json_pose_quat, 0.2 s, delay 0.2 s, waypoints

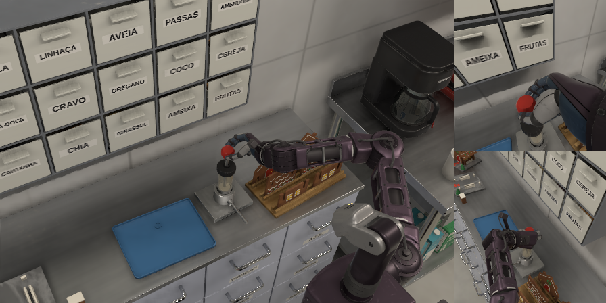R 593 -71 227, 50 59 -64, 76 -65 0, 31, tips 12 17 104, 19 61 105, 4 60 105, -8 35 47, -18 35 43. Base. Camera -207 556 1322, 54 -42 -73, -56 -83 6
{"arm": {"position": [0.593, -0.071, 0.227], "rotation": [0.180, -0.822, -0.380, -0.384], "gripper": 0.031, "thumb": [0.012, 0.017, 0.104], "index": [0.019, 0.061, 0.105], "middle": [0.004, 0.060, 0.105], "ring": [-0.008, 0.035, 0.047], "little": [-0.018, 0.035, 0.043]}, "base": [0.000, 0.000, 0.000]}

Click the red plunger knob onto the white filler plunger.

{"arm": {"position": [0.593, -0.071, 0.222], "gripper": 0.017, "thumb": [0.015, 0.045, 0.095], "index": [0.018, 0.047, 0.101], "middle": [0.004, 0.048, 0.100]}, "base": [0.000, -0.001, 0.000]}
